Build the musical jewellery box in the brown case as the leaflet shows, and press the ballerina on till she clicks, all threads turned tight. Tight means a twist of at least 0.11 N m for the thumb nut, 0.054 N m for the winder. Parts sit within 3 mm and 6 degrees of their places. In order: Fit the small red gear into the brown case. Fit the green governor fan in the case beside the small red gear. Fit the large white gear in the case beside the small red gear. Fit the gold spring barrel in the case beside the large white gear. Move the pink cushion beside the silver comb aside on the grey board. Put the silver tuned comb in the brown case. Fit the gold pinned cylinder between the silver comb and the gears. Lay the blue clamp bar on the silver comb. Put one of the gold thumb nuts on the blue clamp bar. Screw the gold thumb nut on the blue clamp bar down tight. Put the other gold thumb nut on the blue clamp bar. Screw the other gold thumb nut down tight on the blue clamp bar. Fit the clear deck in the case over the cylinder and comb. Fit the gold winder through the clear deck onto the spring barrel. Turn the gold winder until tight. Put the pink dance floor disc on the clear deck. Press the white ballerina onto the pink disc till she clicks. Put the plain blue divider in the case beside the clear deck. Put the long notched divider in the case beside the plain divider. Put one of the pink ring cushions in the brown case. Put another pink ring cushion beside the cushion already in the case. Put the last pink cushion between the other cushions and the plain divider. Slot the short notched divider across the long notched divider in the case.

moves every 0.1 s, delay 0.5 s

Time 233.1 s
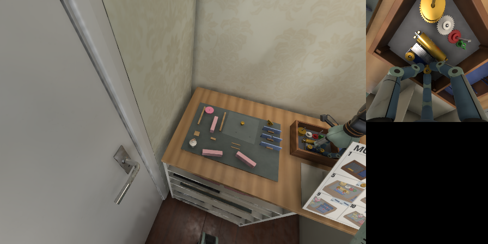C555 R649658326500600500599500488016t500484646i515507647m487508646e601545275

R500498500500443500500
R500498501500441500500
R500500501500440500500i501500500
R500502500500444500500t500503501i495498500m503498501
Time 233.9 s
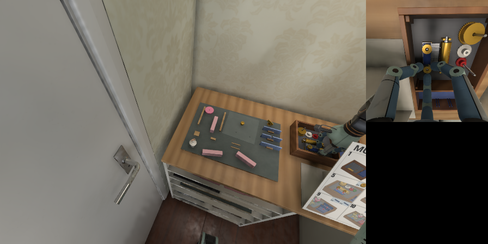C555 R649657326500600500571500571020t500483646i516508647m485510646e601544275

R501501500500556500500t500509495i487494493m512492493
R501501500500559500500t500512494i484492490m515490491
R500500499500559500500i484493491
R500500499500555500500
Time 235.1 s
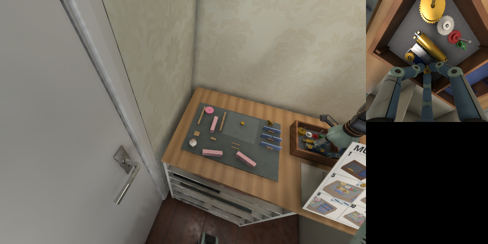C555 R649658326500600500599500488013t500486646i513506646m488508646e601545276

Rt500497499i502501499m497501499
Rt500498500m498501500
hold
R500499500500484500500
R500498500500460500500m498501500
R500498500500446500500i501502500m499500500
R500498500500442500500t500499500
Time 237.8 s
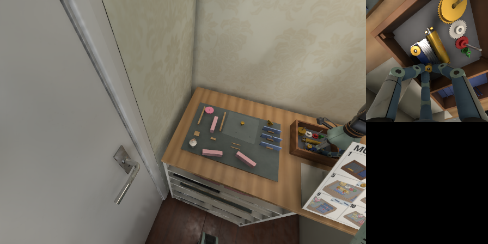C555 R649658326500600499599500512010t500487645i513513647m492500643e601545276

R500498502500463500500t500497499i503501499m499502499
R500498502500453500500
R500499501500451500500i501500500
R500500500500452500500m501501500
R500502500500454500500t500502501i499494500m496508504
R500503500500471500500i498493500
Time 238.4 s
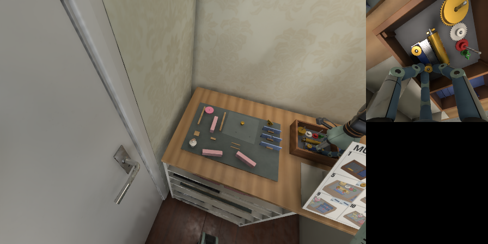C555 R649658326500600500595500530015t500485646i514514647m488501643e601545276

R500503500500492500500i497494500
Rt500503501i499498500
Rt500504501i501500500
Rt500501499i496497498m503499499
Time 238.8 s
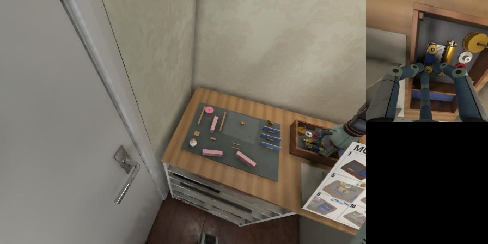C555 R649658326500600500552500586017t500484645i515514647m488501643e600544275

Rt500507496i488492494m511494495
R500501500500502500500t500513492i480487488m518490489
R500501500500509500500t500515491i478487486m520489488
R500501500500517500500t500513493i481489488m517491490
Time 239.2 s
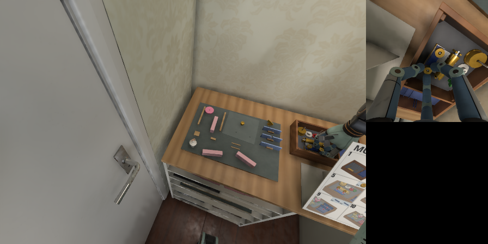C555 R649658326500600500538500593017t500486647i514509647m484509646e601545275

R501500500500521500500t500511494i483491490m515493492
R501500500500522500500t500510495i484493491m513493493
R500500500500523500500t500509495m511492493
R500500500500523500500t500511494i481493490m513491492
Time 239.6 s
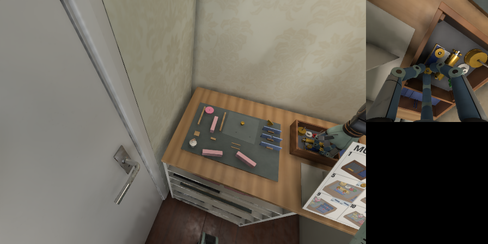C555 R649658326500600500540500591012t500488646i513508646m487507645e601545275

R500500500500522500500t500510495i482494491m512491493
R501500499500522500500i483495492m511492494
R501500499500522500500
R501500499499522500500t500511494i480493490m513491492
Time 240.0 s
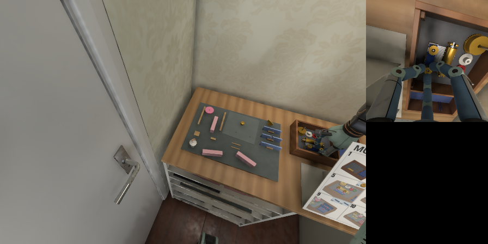C555 R649658326500600500566500575012t500488646i514506646m488508645e601545276

R501500500499523500500t500513493i478492488m514490491
R501500499500521500500t500515491i476491485m516489489
R501500499500513500500i476491486
R501500499500505500500
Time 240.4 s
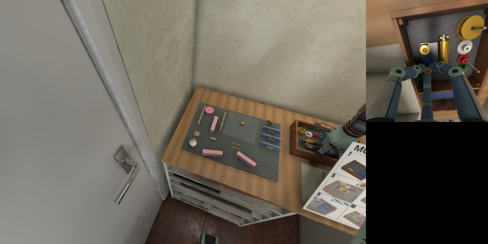C555 R649658326500600500588500548012t500488646i514507646m488508645e601545275

hold
hold
R500500500500500500500
hold
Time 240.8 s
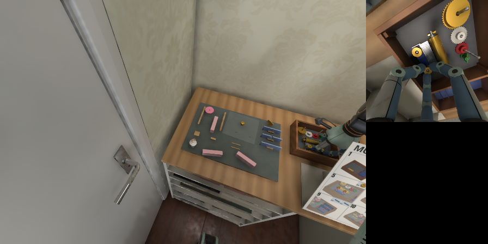C555 R649658327500600500598500519012t500488646i514506646m488507645e601545276

hold
hold
R500500500
hold
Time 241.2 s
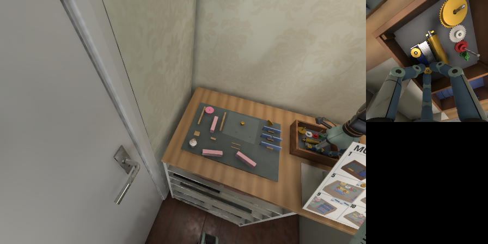C555 R649659327500600500599500517012t500488645i514506646m488507645e601545276

hold
hold
Rt501511494i482493490m513492492
R501500499t500504498i494498497m505497498
R501500498t500499500i501500500m499500500
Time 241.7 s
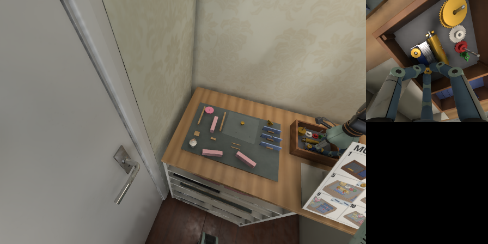C555 R649659327500600500599500517012t500488645i513507646m487507645e601545276

Rt500497500i502502500m497502500
R501500499
Rm498501500
R500500500500497500500m501500500
R500499500500481500500m501499500
R500498500500463500500
R500497500500455500500
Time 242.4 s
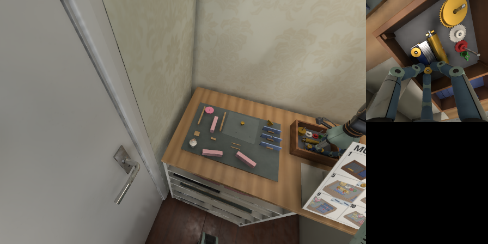C555 R649658326500600500599500517016t500485646i516508647m486508645e601545275

R500498500500453500500i500499499
R500500500500453500500
R500502500500458500500t500502501i496497500m502499501
R500503500500475500500i497498500
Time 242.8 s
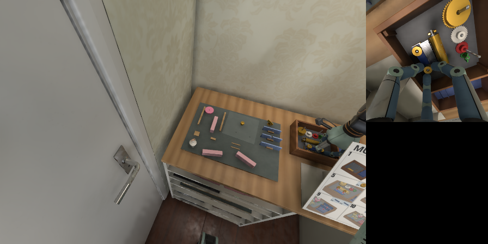C555 R649658326500600500596500528018t500484645i516509647m485508645e601545275

R500502500500493500500t500503501i501501501m502499501
R500501500500501500500t500504500m499501500
Rt500502499i496498498m504499498
Rt500506496i488493494m510494494
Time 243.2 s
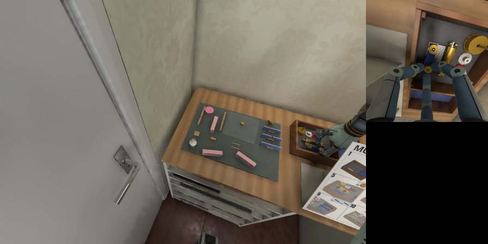C555 R649658326500600500550500587018t500484645i516509646m485508645e601545275

Rt500509495i484491492m514492493
R500501500500502500500t500510494i484491491m515491491
R500501500500510500500t500510495m515493492
R500501500500518500500i484493492
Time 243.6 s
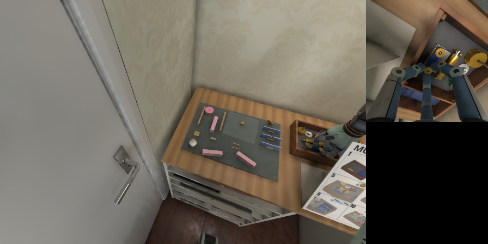C555 R649658326500600500538500593016t500487647i516509647m486508647e601545275

R500501500500522500500
R500501500500522500500t500511494i481493490m516491491
R500501500499522500500t500513493i479493488m518489489
R500501500499523500500t500515492i476493487m519488488
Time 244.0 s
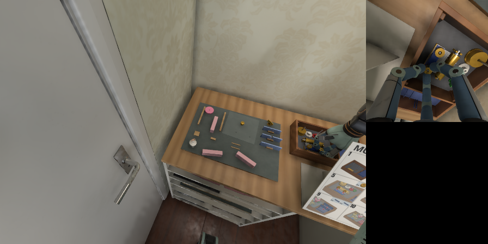C555 R649659326500600500541500591012t500488645i514507646m487507646e601545276

R500501500500523500500m518487488
R500501500500522500500t500514492i476494487
R501501500500522500500i476495487
R501501500500523500500
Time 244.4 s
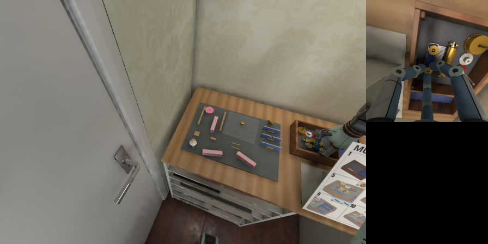C555 R649659326500600500570501571012t500488645i515505646m488508645e601545276

R501500500500523499500
R501500500500521499500i475496487m517486488
R501501500500513500500
hold
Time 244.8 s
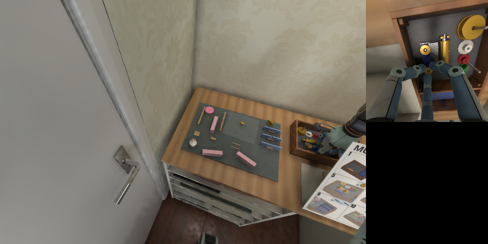C555 R649659326500600499590501544012t500488645i515505646m489508645e601545276

Ri474497487m516485488
hold
Rt500511495i482494491m513489492
R501500500t500504498i493499497m504496497
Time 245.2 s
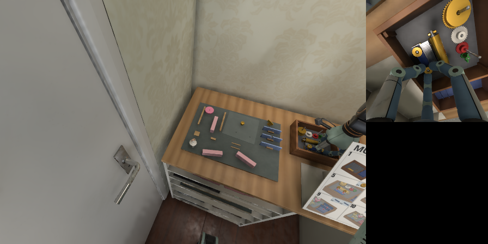C555 R649659326500600499598500519012t500488645i515505646m489508645e601545276

R501499500500497500500t500499500i501500500m499501500
R501499500500481500500t500497500i502502500m497502500
R501498500500463500500
R500497500500455500500
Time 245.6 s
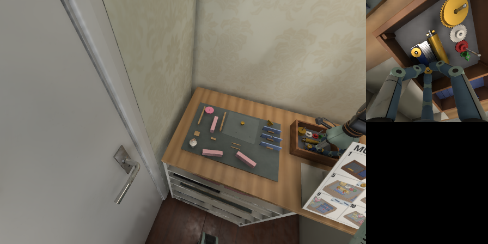C555 R649659326500600499599500517012t500488645i515505646m489508645e601545276

R500498500500454500500
R500500500500454500500t500498500i499501500m499500500
R500502500500456500500t500503501i495501501m501497501
R500503500500475500500
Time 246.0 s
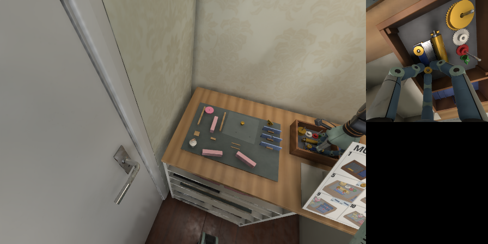C555 R649658326500600499593500536017t500485646i518505646m487510646e601545276

R500502500500494500500i495500501m502497501
R500501500t500501500i497500499m501499500
Rt500507496i490495494m509495495
Rt500513492i482491489m517491489
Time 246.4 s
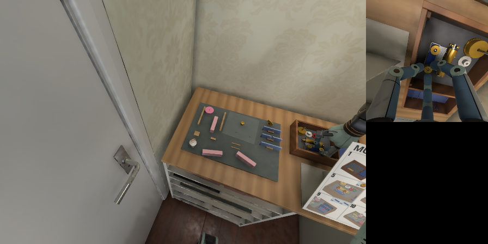C555 R649658326500600500543500590018t500484646i517507646m486510646e601545275

Rt500517490i478488485m521488485
R500500500500502500500t500515491i479488486m520489486
R500501500500510500500m520490487
R500501500500518500500i479490487
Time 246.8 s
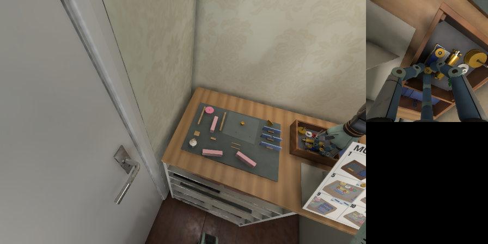C555 R649658326500600500538500593014t500487647i514507647m486508647e601545276

R500501500500522500500t500514492
R500501500500522500500
R500501500500522500500i477493488m518487488
R500501500500523500500
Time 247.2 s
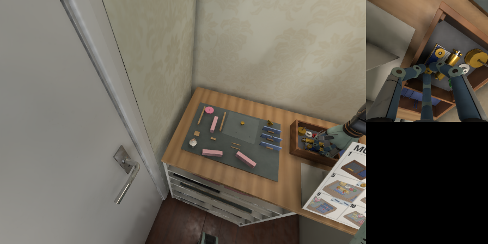C555 R649659326500600500541500591012t500488645i514506646m487507645e601545276

R500501500500523500500i476496487m516485488
R500501501500523500500i475497487m514483488
R500501501500522500500
R501500500500522500500i475500488m513481488
